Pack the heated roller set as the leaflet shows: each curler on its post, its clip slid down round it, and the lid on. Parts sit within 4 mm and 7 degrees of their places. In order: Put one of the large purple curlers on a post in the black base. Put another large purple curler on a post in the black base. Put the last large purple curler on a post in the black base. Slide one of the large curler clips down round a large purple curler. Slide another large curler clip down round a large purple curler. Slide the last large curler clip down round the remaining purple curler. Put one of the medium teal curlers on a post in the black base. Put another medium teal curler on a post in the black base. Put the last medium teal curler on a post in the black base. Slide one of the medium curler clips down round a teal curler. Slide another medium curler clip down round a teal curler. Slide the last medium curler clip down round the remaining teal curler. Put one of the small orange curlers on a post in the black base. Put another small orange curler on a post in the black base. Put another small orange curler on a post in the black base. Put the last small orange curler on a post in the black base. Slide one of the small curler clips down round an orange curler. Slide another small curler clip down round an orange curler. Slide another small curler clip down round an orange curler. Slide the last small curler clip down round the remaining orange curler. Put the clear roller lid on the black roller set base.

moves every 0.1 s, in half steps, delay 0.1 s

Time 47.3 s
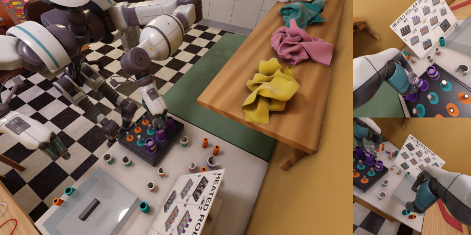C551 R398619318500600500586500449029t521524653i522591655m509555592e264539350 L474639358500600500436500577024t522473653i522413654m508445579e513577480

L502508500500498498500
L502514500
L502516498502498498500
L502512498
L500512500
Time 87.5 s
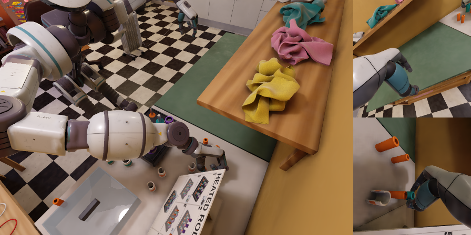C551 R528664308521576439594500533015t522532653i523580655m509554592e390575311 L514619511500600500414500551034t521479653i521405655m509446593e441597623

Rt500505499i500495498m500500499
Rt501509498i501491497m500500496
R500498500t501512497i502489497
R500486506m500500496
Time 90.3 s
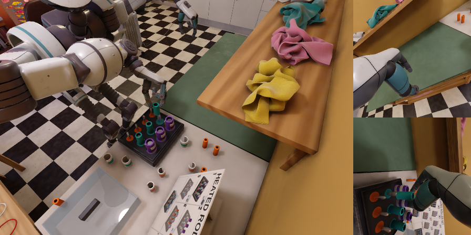C551 R469639383499576435600500499013t522534653i523579655m509555579e398557320 L514619511500600500414500551034t521479653i521405655m509446593e441597623

hold
hold
R502502498500500498500
R504504498
R504506496500500496500
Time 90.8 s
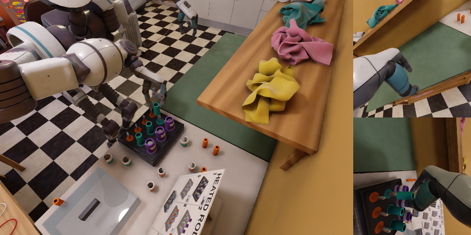C551 R469639383499576435600500499013t522534653i523579655m509555579e399557320 L514619511500600500414500551034t521479653i521405655m509446593e441597623

R506506496
R504506496500500498500
R504504498500500498500
R502506498
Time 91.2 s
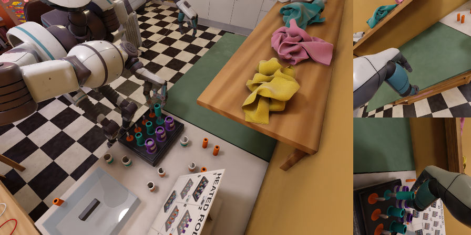C551 R471640382501576435600498499013t522534653i523579655m509555579e399558319 L514619511500600500414500551034t521479653i521405655m509446593e441597623

R500510500
R500514500
R500518500e506520496
R500528500e508534492
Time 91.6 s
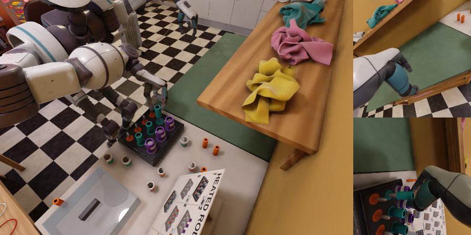C551 R471642382501576435600497499013t522534653i523579655m509555579e399559319 L514619511500600500414500551034t521479653i521405655m509446593e441597623

R500538500e512544492
R500542500e512546492
R500540500e510548492
R500530500e506534494
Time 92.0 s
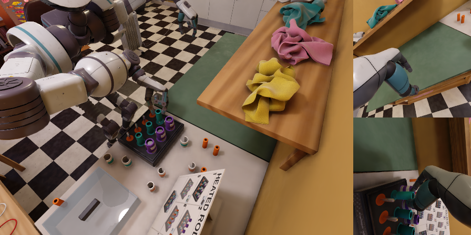C551 R471650382501576436600497498013t522534653i523579655m509555579e401567318 L514619511500600500414500551034t521479653i521405655m509446593e441597623

R500520500e506522500
hold
R500504500
R500502500
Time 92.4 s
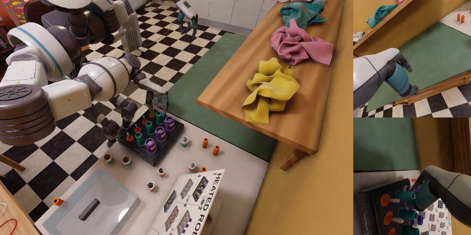C551 R471654382501576435600497499013t522534653i523578655m509555579e403573317 L514619511500600500414500551034t521479653i521405655m509446593e441598623

hold
Rt500508498i501491497
R500500500t500503499i500497499
Rt500499500i500501500
hold
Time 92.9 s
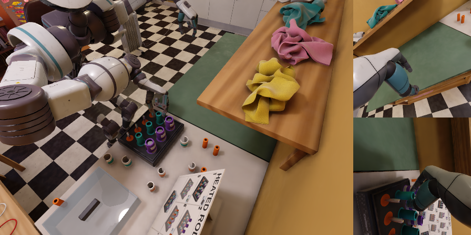C551 R471654382501576435600497499014t521533653i523579655m509555579e403573317 L514619511500600500414500551034t521479653i521405655m509446593e441598623

R500496500t500499500i500501500
R500482500
R500468496t500497500i499503500
R496456478504500498500t501493500i499508500m500499504
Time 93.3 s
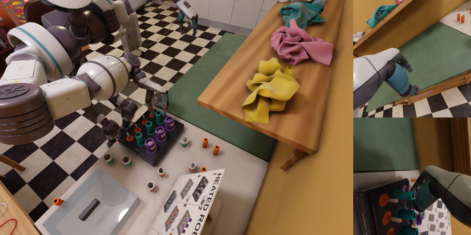C551 R471651382501576436600497499016t521532653i523581655m509555579e402572317 L514619511500600500414500551034t521479653i521405655m509446593e441598623

R491452454510502498500t501491500i499511500m500500507
R479466422518504500500t500493500m500500507
R470484399524506500500t500497500m500500508e339502443
R456496389526506500500m500499506e321490455
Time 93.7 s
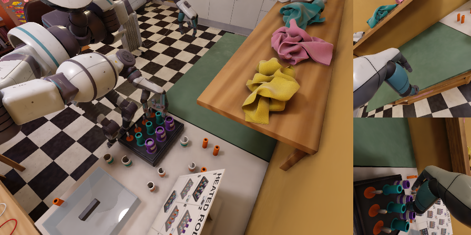C551 R468644371500582443600497497030t522523653i522592655m509555586e386568311 L514619512500600500414500551034t521479653i521405655m509446593e441598623

R446496393528506499500m499500505e314480473
R438496405530506499500t500501500e314506483
R430496415530508497500e314542489
R423500423530508497500m500500501e320566499
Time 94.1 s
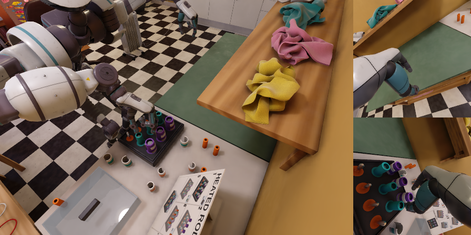C551 R456644350498592461600498492030t522523653i522592655m508555592e348566303 L514619512500600500414500551034t521479653i521405655m509446593e440597623

R415506434528506499500e336560515
R411514448526506498500e347554527
R411520458524506498500
R409532468524506498500
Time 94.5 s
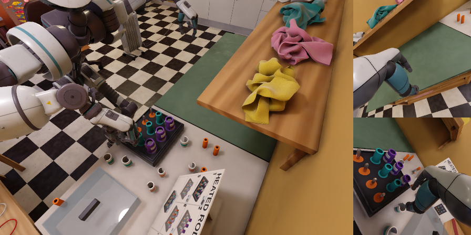C551 R439646338499598480599498487030t522524653i522592655m508554593e312579305 L514619511500600500414500551034t521479653i521405655m509446593e440597623

R406542476522506498500
R412548484520506498500
R426552491518506500500
R446546497512504500500
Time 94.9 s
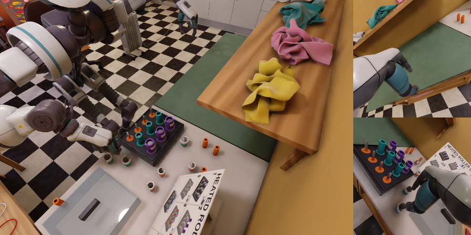C551 R420655334500600496598499482030t522524653i522592655m508554593e284602316 L514619511500600500414500551034t521479653i521405655m509446593e440597623

R472532497506502500500
R490516500
R500508500
R500504500
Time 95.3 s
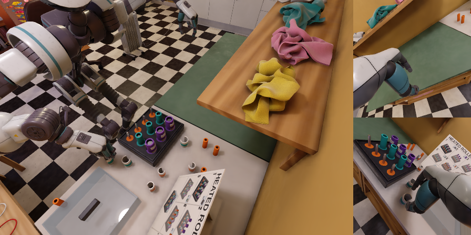C551 R415661334501600500598499481030t522524653i522592655m508554593e275612323 L514619511500600500414500551034t521479653i521405655m509446593e440597623

hold
hold
hold
R500512500500502500500t500503501i500496500
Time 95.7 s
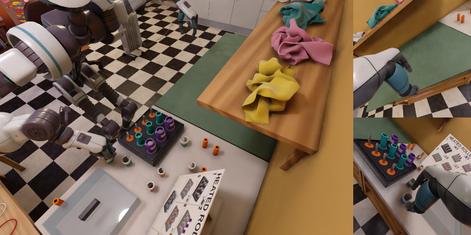C551 R414661334500600500598500481030t522524653i522592655m508554593e275612323 L514619511500600500414500551034t521479653i521405655m509446593e441597623

R500526500t499504500i500494500
R500534502500502500500t499505500i500494500
R500532500t500505500i501494500
R500520500i501494500
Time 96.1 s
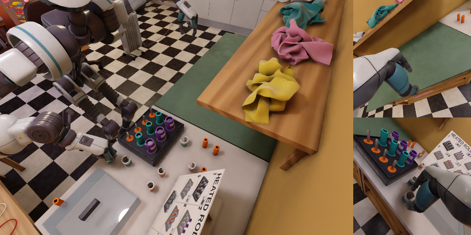C551 R414666335500600500598500480023t521528653i522587655m508554593e275612323 L514619511500600500414500551034t521479653i521405655m509446593e441597623

Rt500504500i500494500
Rt500501500i500498500
Rt500505499i500495499m500500499
Rt501509498i501491498m500499496
R502498502t501512497i502488497
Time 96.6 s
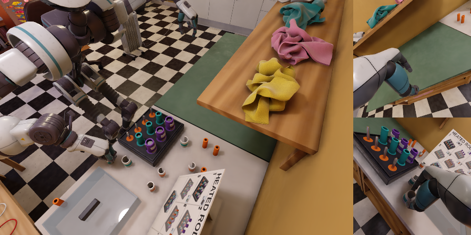C551 R414668334500600500598500480018t521530653i523583655m508554592e275612323 L514619511500600500414500551034t521479653i521405655m509446593e441597623

R514482504m500500496
R530460511500498500500t501513498i502487497m500500496
R556428523500496500500m500500496
R579404533500494500500m500500496
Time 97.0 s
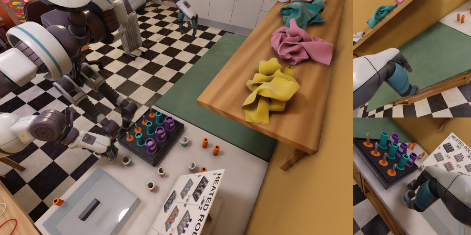C551 R419662336500600500598500481017t521531653i523582655m508554587e278609320 L514619511500600500414500551034t521479653i521405655m509446593e441597623

R593402546500492502500
R595412554500492500500m500500496
R597430562500492500500e627380462
R597454572500492500500m500500496e635392472
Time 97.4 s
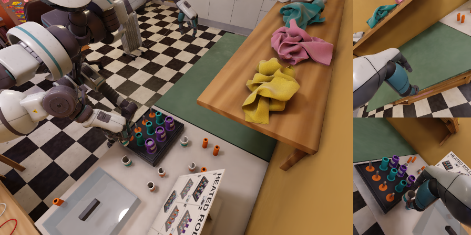C551 R438643346500600499599500486017t521532654i523582655m509554582e302584308 L514619511500600500414500551034t521479653i521405655m509446593e441597623

R595476578502492498500e640406487
R583492576502492498500m500501498e622426494
R561500563500494498500
R537504543500496498500
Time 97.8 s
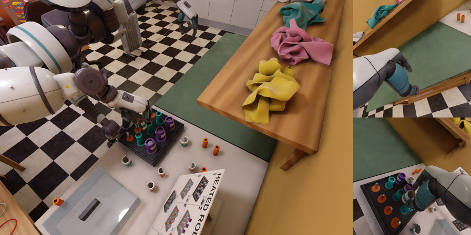C551 R456638362499600500600501492017t521532654i523582655m509555579e330563305 L514619511500600500414500551034t521479653i521405655m509446593e441597623

R520504522
R506504508
hold
hold
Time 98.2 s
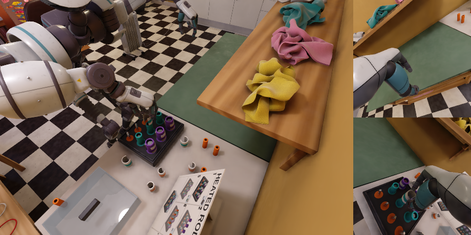C551 R460639367500600500600500493017t521532654i523582655m509555579e340559306 L514619511500600500414500551034t521479653i521405655m509446593e441597623

R500502498
hold
R500502500
hold
hold
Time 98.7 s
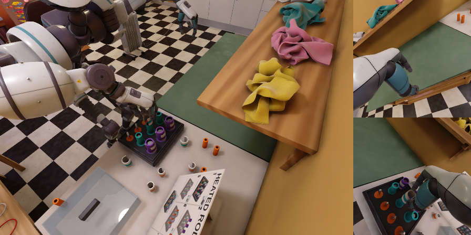C551 R460639366500600500600500493017t521532654i523582655m509555579e340559305 L514619511500600500414500551034t521479653i521405655m509446593e441597623

hold
R500506500502504500500
R500514500502508500500
R500516500
R500512500
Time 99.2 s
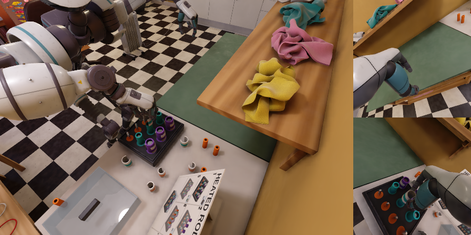C551 R460641367500600501599500489017t521532654i523582655m509555579e341560305 L514619511500600500414500551034t521479653i521405655m509446593e441597623

R500512500500502500500
R500516500
R500526500
R500536500
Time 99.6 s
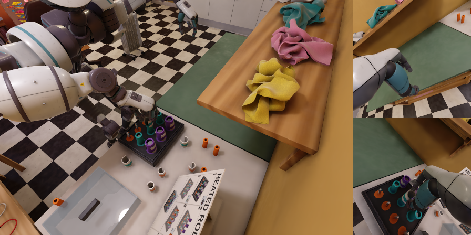C551 R460644367500600501599500488017t521532654i523582655m509555579e342560305 L514619511500600500414500551034t521479653i521405655m509446593e441597623

R500542498
R500542500e508524492
R500538500
R500534500
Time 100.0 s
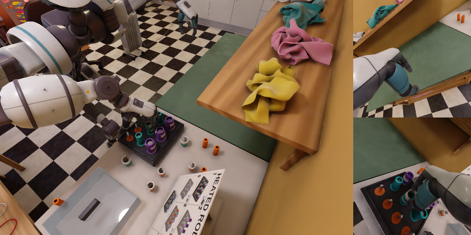C551 R460653367500600501599500488017t521532654i523582655m509555579e344564304 L514619511500600500414500551034t521479653i521405655m509446593e441597623

R500526500
R498518500
hold
R500502500
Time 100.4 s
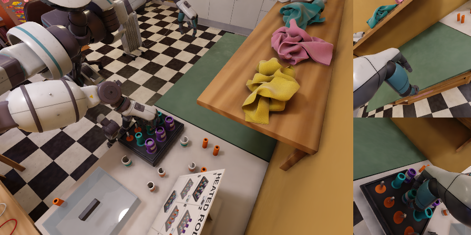C551 R460657367500600501599500488017t521532654i523582655m509555579e346567303 L514619511500600500414500551034t521479653i521405655m509446593e441597623

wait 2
Rt501509498i501490498m500501500
R500500498t500503499i500497499
Rt500499500i500501500m500499500
Rm500499500
R500500500t500499500i500501500
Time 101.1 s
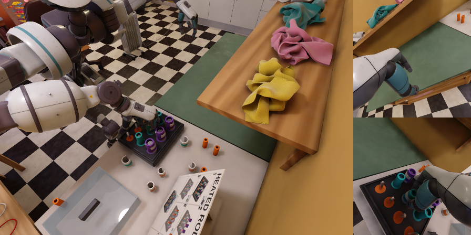C551 R460657366500600501599500488019t521530654i523584655m509555579e346567303 L514619511500600500414500551034t521479653i521405655m509446593e441597623

R500498500i500501500
R500484500t500497500i500503500
R498468498t500494500i499507500m500500504
R492446488t500493500i499508500m500500507
R482434474t500496500i499505500m500500510
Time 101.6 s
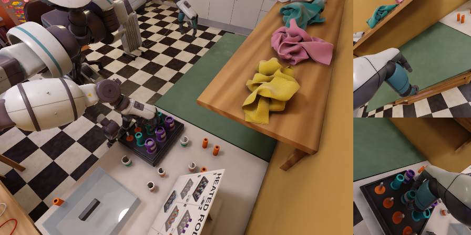C551 R460654366500600501599500488024t521527654i522588655m509555580e344565304 L514619511500600500414500551034t521479653i521405655m509446593e441597623

R467448451m500500508e418512503
R451474431500498500500t501500500m500500506e398540502
R438504411e382564506
R432524401m500500502e378580512
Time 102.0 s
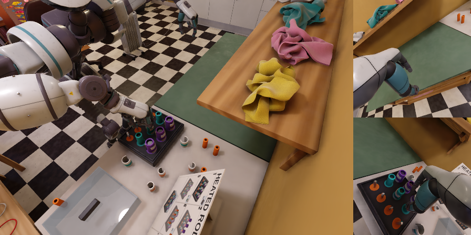C551 R453644357500600500599500489030t521523654i522593655m509554590e328567304 L514619512500600500414500551034t521479653i521405655m509446593e440597623

R434544405m500500502e388586516
R441556417498500502500e412576518
R455558437
R471552455
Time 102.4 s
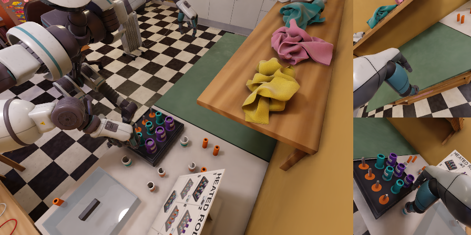C551 R440652337500600501599500489030t521523654i522593655m509554593e304584307 L514619511500600500414500551034t521479653i521405655m509446593e440597623

R484536476498500500500
R494524492
R498510500
R500504500
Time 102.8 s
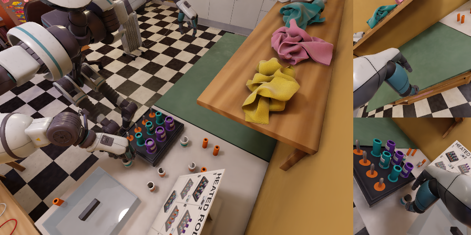C551 R436660331500600500599500490030t521523654i522593655m509554593e299590309 L514619511500600500414500551034t521479653i521405655m509446593e441597623

hold
hold
R500514500500502500500t500503500i501496500
R502528500500504500500t500506500i501492500
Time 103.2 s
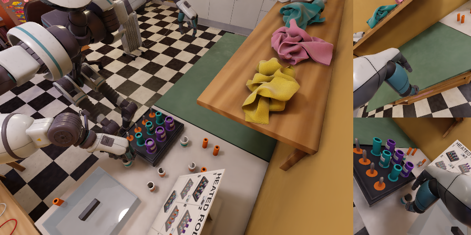C551 R436661331500600500599500489030t521523654i522593655m509554593e299590309 L514619511500600500414500551034t521479653i521405655m509446593e441597623

R502536500
R500532500t500505500i501493500
R500520500t500505500i501493500
Rt500505500i501493500
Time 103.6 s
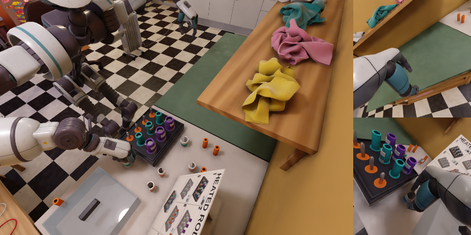C551 R436668331500600500599500488020t522529654i523584655m509554593e300590308 L514619511500600500414500551034t521479653i521405655m509446593e441597623

Rt500502499i500496499
Rt500507498i500493497m500500497
Rt501511497i501489496m500499496
R500498502t501513497i502488497
R500482502500494500500m500500496
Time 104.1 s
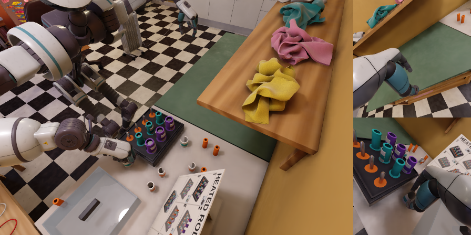C551 R436668331500600500599500488018t521530653i523581654m509554591e301590308 L514619511500600500414500551034t521479653i521405655m509446593e441597623

R502460504500486500500m500500496
R506430506500472500500m500500496
R508406508500460500500m500500496
R508396510500448502500
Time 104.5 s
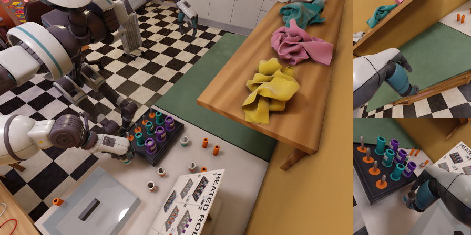C551 R436663332500600500600500495017t521531653i523582655m509554586e300589309 L514619511500600500414500551034t521479653i521405655m509446593e441597623

R510400514500438502500t501511498m500500496e524464492
R514424514502432502500e540464487
R514456514502432502500m500501497e552462485
R512482514502432502500e562462485
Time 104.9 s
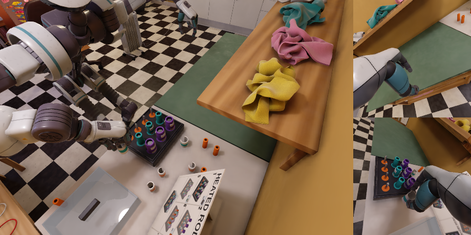C551 R438640335500600499592500540017t521531653i523582655m509554581e304583307 L514619512500600500414500551034t521479653i521405655m509446593e441597623

R512496514502432502500e566464485
R512500514502432502500m500501499
R512500514500432502500
R512502516500430502500
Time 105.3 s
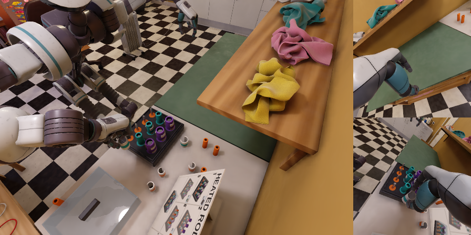C551 R440638338501600499561500579018t521531653i523582655m509555580e317576305 L514619511500600500414500551034t521479653i521405655m509446593e441597623

R512502516500430502500
R512502516500432504500
R512502516500432504500
R512502516500432502500
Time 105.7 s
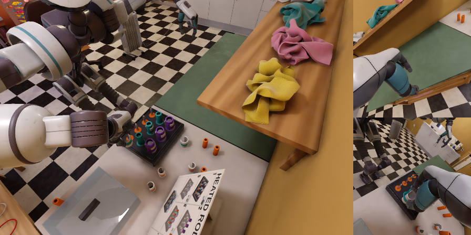C551 R442638341501600500516500599018t521531653i523582655m509556579e333570303 L514619511500600500414500551034t521479653i521405655m509446593e441597623

R512502516500432502500
R512502516498432502500
R512502516498432504500
R512502516498432504500
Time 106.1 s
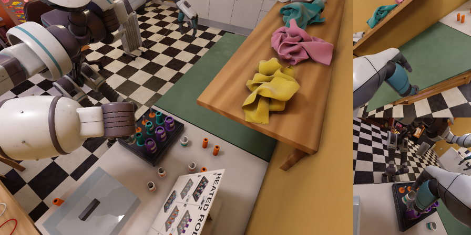C551 R445638345501600500467500594018t521530653i523582655m509556579e351566304 L514619511500600500414500551034t521479653i521405655m509446593e441597623

R512502516498430502500
R510502516498430502500e574494513
R510500514498432502500
R512502514498432502500
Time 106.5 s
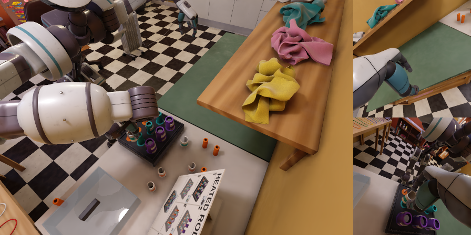C551 R447638348501600501425500566018t521530653i523582655m509556579e366563306 L514619511500600500414500551034t521479653i521405655m509446593e441597623

R512502516498434502500
R510502514498442502500
R508502510498452500500
R504502506498468500500
